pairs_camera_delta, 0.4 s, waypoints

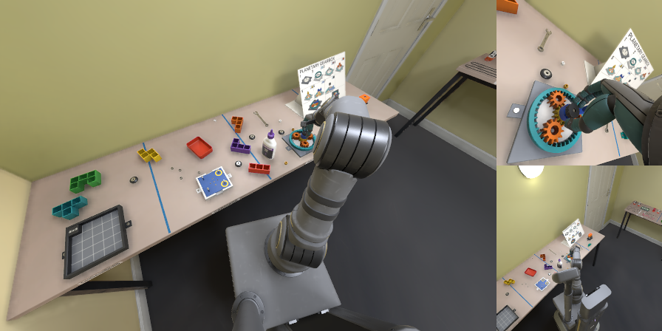R 255 -149 729, 1 59 81, 1 -81 59, 32, tips 12 17 105, 20 61 106, 5 62 106. Base. Camera 587, 0 -57 -82

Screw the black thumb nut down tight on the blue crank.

position x=-1 y=-4 z=+1 rotation rx=+0.9 ry=-31.8 rz=-44.1 thumb thumb_x=+0 thumb_y=+0 thumb_z=+0 index index_x=+0 index_y=+0 index_z=+0 middle middle_x=+0 middle_y=+1 middle_z=+0 | base forward=+0 left=+0 turn_left=+0.0
